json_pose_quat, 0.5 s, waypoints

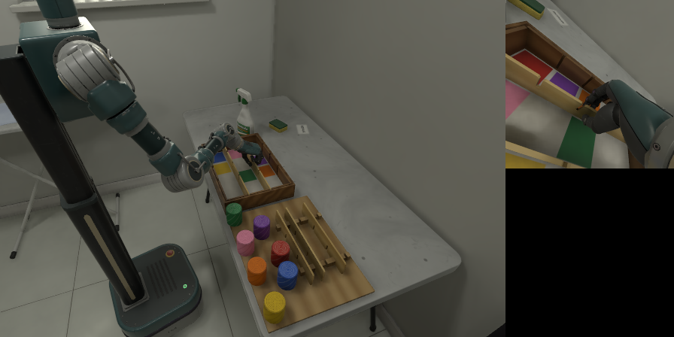R 563 -54 58, 10 -5 -99, 97 -24 10, 10, tips 15 35 124, 24 60 126, 7 59 125, -10 41 63, -22 40 56. Base. Camera 47 -879 815, 41 66 -63, 85 -53 0
{"arm": {"position": [0.563, -0.054, 0.058], "rotation": [0.048, 0.786, 0.616, 0.023], "gripper": 0.010, "thumb": [0.015, 0.035, 0.124], "index": [0.024, 0.060, 0.126], "middle": [0.007, 0.059, 0.125], "ring": [-0.010, 0.041, 0.063], "little": [-0.022, 0.040, 0.056]}, "base": [0.000, 0.000, 0.000]}

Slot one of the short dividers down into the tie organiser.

{"arm": {"position": [0.563, -0.072, 0.116], "index": [0.024, 0.059, 0.126], "middle": [0.008, 0.059, 0.125], "ring": [-0.010, 0.040, 0.066], "little": [-0.022, 0.039, 0.059]}}
